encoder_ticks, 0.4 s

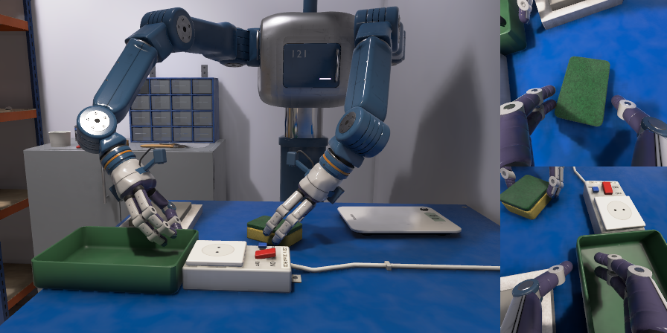R joints 99 22 52 48 -58 -47, 676 -283 41, 23 63 -75, 97 -17 16, 31, tips 0 -25 145, 12 23 147, -12 23 147. L joints 98 -18 51 48 -55 -39, 601 -79 27, -16 -56 -81, -91 40 -9, 82, tips 0 51 145, 12 -49 146, -12 -49 146. Torso joints 711. Camera 1373 -98 293, -98 -6 -19, -6 100 0
3170,2301,2643,2594,1393,1512,31,0,-25,145,12,23,147,-12,23,147,3159,1840,2623,2597,1418,1606,82,0,51,145,12,-49,146,-12,-49,146,711

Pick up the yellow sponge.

3149,2298,2628,2606,1395,1504,30,0,-23,145,12,21,147,-12,21,147,3147,1836,2611,2597,1425,1609,81,0,47,145,12,-46,146,-12,-46,146,711
